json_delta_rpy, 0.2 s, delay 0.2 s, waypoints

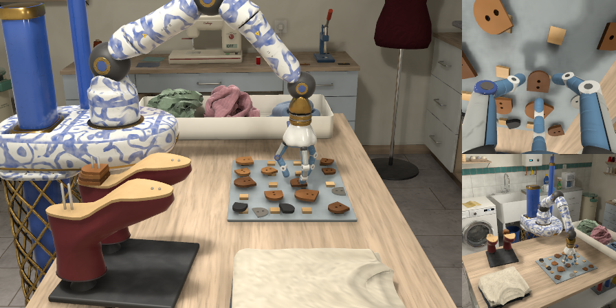R 576 -74 45, 0 0 -100, 95 -32 0, 51, tips 0 -34 146, 29 17 146, -29 17 147. Base. Camera 436 -1460 637, -3 93 -36, 100 3 -2

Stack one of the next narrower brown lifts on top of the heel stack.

{"arm": {"position": {"x": 0.1, "y": -2.0, "z": -20.0}, "rotation": {"roll": -0.1, "pitch": -0.2, "yaw": 0.1}, "grip": 0.31, "thumb": {"thumb_x": 0.0, "thumb_y": 4.0, "thumb_z": 0.0}, "index": {"index_x": -4.0, "index_y": -2.0, "index_z": 0.0}, "middle": {"middle_x": 4.0, "middle_y": -3.0, "middle_z": 0.0}}, "base": {"forward": 0.5, "left": 0.0, "turn_left": 0.0}}
